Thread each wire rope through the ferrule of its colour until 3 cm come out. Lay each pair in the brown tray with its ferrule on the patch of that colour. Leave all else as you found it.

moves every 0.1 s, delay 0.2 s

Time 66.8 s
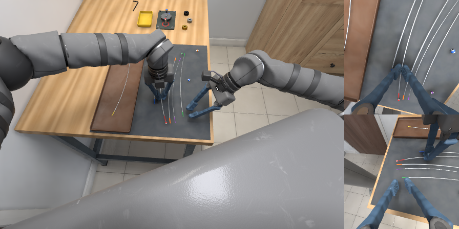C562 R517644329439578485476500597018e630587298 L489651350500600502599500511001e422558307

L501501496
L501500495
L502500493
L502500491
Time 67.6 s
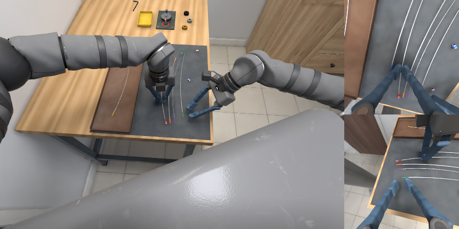C562 R517644329439578485476500597018e630587298 L490651346500600502599500511001e421558307

L504501479
L504501480
L503501484
L502500489
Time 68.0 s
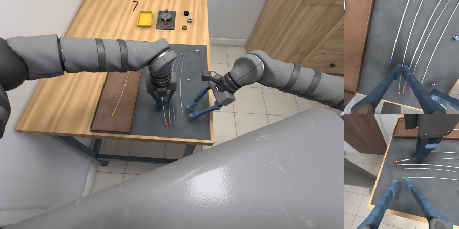C562 R517644329439578485476500597018e630587298 L491651340500600503599500511000e419558307

L501498493
L501497496
hold
hold
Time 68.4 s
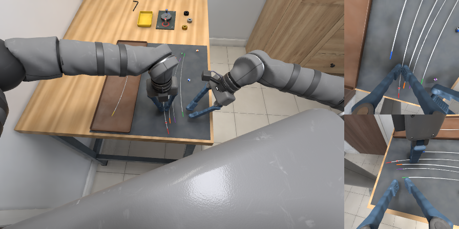C562 R517644329439578485476500597018e630587298 L492651337500600502599500511000e419557307

L500499500
hold
hold
hold
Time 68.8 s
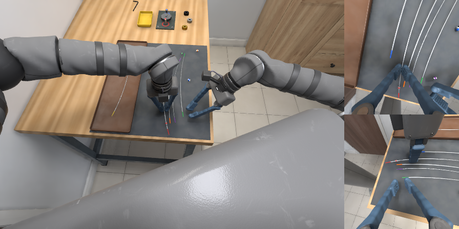C562 R517644329439578485476500597018e630587298 L492650337500600502599500511000e419557307

hold
L500502500
L500503500
L500503499
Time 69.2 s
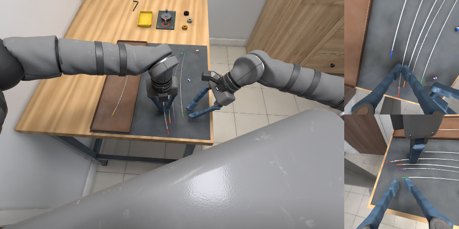C562 R517644329439578485476500597018e630587298 L492650337500600502599500511000e419557307

L501502498
L501501497
L501500497
L501499497
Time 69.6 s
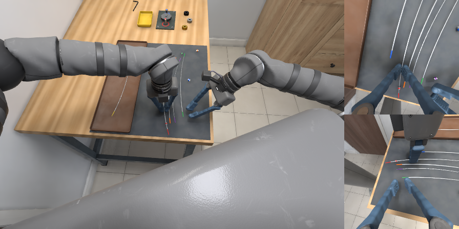C562 R517644329439578485476500597018e630587298 L492651336500600502599500511000e419558307

L500497498
L500497499
hold
hold
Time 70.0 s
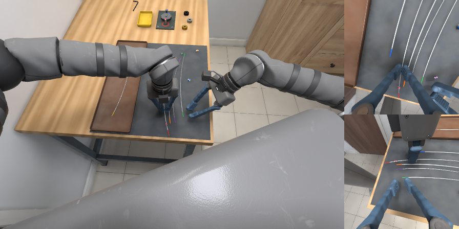C562 R517644329439578485476500597018e630587298 L492651336500600502599500511000e419557307

hold
hold
hold
hold
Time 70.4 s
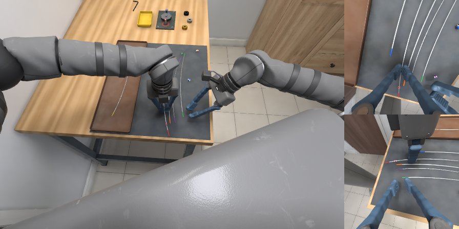C562 R517644329439578485476500597018e630587298 L492650335500600502599500511000e419557307

hold
R500500502500500500497 L500494500495500500500
R501500505 L500486501491500499500
R501500508 L500469505490500499500e502487502
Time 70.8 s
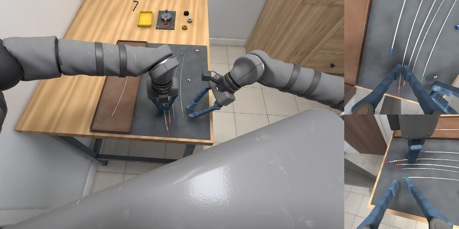C562 R517644329439578485476500597018e630587298 L492650335500600501599500511000e419557307

R500500511500501501500 L499454509492500499500
R500499513500503503500 L499441515495500499500
R500499516500504504500 L498435519
R500499519500505505500 L498439520
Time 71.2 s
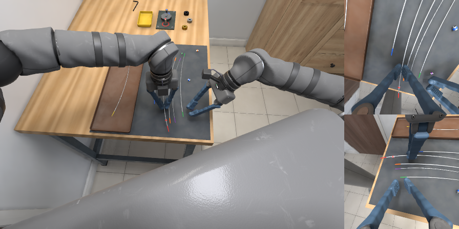C562 R517644332438577485477500597015e629587298 L492638338501600493599500511000e419551307

R499499521500506506500 L498448518499498500500
R499499523500507506500 L499465512499492500500
R500499524500507506500 L498481508499484500500
R500499524500507506500 L498493505500478500500
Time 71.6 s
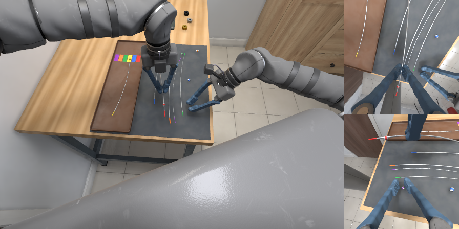C562 R517644338433573489483499598015e629589297 L492621344502600491599500513000e420540307

R500499524500507506500 L496498505500475500500
R500500524500508505500 L496500505500474500500
R500499524500508505500 L494500506500474501500e492509499
R500499525500508505500 L493501507500474500500e492509498
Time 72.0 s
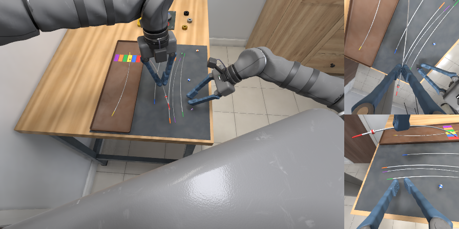C562 R517644345428569494490498599015e628591296 L491619345504600492593500537000e419541307

R500499524500508504500 L492500508500473500500e491508498
R500500525500508504500 L491500510500473500500e491507498
R500499525500508504500 L491501511500473500500
R500499525499507503500 L490501511500474500500
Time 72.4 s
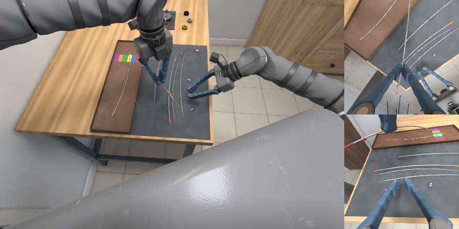C562 R517643353425566500499499600015e627594296 L488619348506600493579500562000e416543306

R500499524499507503500 L489500512500474500500
R500499524499508503500 L487500513500474500500
R500500524499508502500 L487500514500474500500
R500499525499508502500 L487501515500473500500
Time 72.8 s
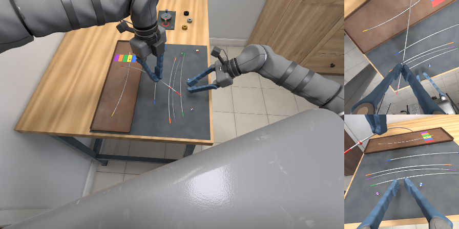C562 R517643359423563504505500600015e625596296 L485620351507600494561500579000e413545305

R500499525499508502500e491510503 L487501515500473500500
R501500525499508501500e491510503 L486501515501473500500
R501499524499508501500 L485500516501474501500
R501500524499508501500 L485500516501474501500
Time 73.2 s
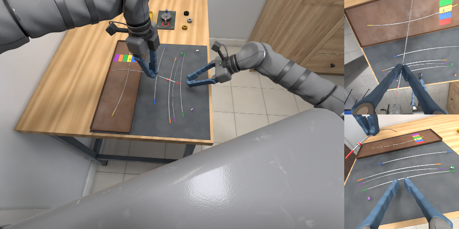C562 R517643367422561510514501599015e622599297 L482620355509600496536500593000e411546305

R501500524499508500500 L485500516500474500500
R500500525499508500500 L485500516500474500500
R500499525499508500500 L485501517500473500500
R500500525499509500500 L485501517500473500500
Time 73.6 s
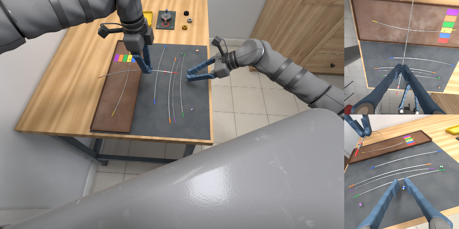C562 R517643376423561517523503597015e620601299 L476620361509600500505500600000e410548304

R501499525500509499500 L485501516500473500500
R501500524500509498500 L485501516500474500500
R501499524499508498500 L486500515501474500500
R501500524499508498500 L486500515501474500500
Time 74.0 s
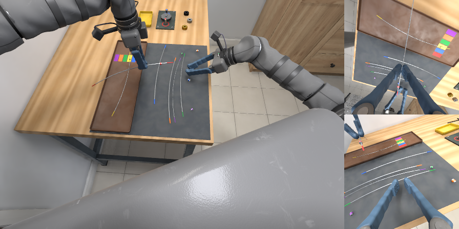C562 R517643382424561522531503595015e617602302 L472620365509600501480500598000e409549304

R501500525499509498500 L487500515501474500500e500507500
R501500524499509498500 L487500515500473500500
R501500525500509497500 L488501514500473500500
R501500524500509497500 L488501513500473500500
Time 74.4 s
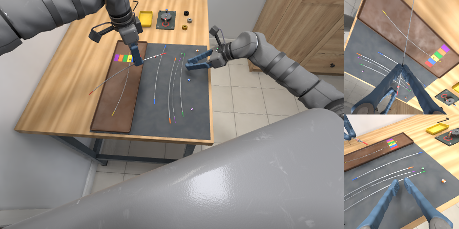C562 R518643390428563528539504592015e614603305 L468620370508600504453500588000e409550304

R501500524500509496500 L489501512500474500500
R501500524500509496500 L490500511500474501500
R502499524500508496500 L491500510500474501500
R501499522500508496500 L491500509501474501500
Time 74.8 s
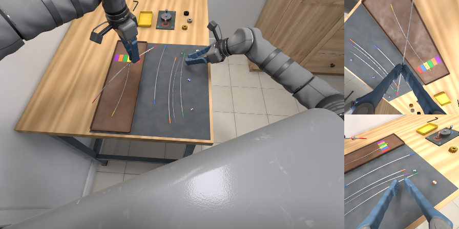C562 R518643397433566534548503588015e611603309 L464620374507600506430500571000e409552304

R501499521500507496500 L492500508501473500500
R501500518500506497500 L494500507501473500500
R501500515500504498500 L495500506500473500500
R501500512 L496500504500474500500
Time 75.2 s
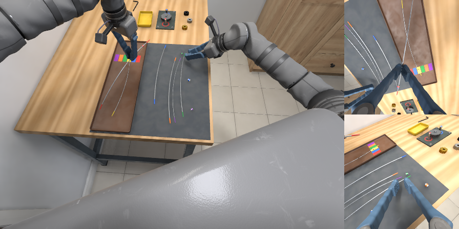C562 R518643404439569539554501584015e608603312 L462620377504600508413500549000e410552304

R501499510 L497500503500475500500
L498500502500482500500
R500500503
hold
